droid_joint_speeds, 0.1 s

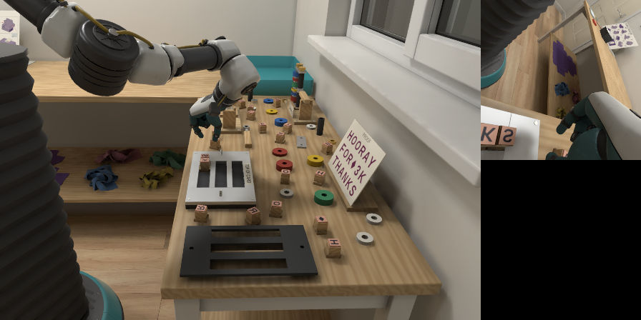R joints 3 55 80 97 -81 -112, 371 -454 73, 29 6 -95, -5 100 4, 15, tips 15 26 124, 15 68 126, 6 43 73, -10 41 65, -21 39 59. Torso joints 417. Base. Camera -396 -936 473, 79 39 -46, 46 -89 2

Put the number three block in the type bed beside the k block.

[0.29, -0.44, 0.09, -0.73, 0.57, 1.83, 0.84, 0.000, 0.000, 0.000, 0.000, 0.000, 0.000, 0.000, 0.000, 0.000, 0.000, 0.000, 0.000, 0.000, 0.000, 0.000, 0.000, 0.000, 0.000, 0.00]
